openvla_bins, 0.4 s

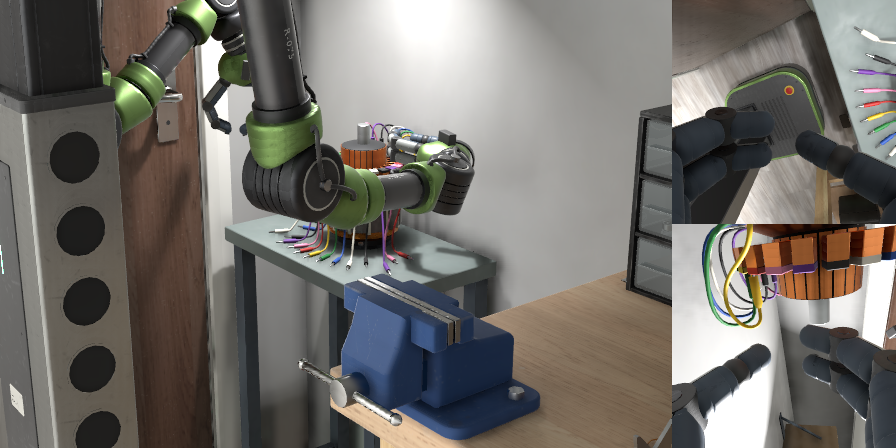R 122 -143 1908, -47 -33 82, -88 13 -45, 20, tips 0 -18 144, 12 19 145, -12 20 145. L -175 -156 1926, -18 94 28, 97 13 18, 13, tips 0 16 130, 12 -14 131, -12 -14 131. Base. Camera 672, -1 -95 -32

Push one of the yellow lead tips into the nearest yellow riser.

134 134 138 116 128 136 16 128 123 132 128 130 130 128 130 130 128 128 128 128 128 128 27 128 128 128 128 128 128 128 128 128 128 128 128
